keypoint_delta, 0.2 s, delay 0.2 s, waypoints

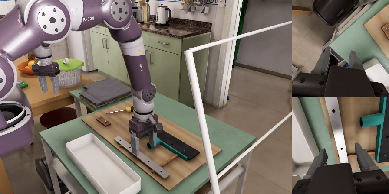R -11 535 683, 0 100 0, 75 0 66, 70. L -430 431 960, 0 100 0, 98 0 -21, 46. Base. Camera 616, 0 44 90, 100 1 0

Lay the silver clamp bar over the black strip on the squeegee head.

R500505500499499499499500499 L499499500 B500500500
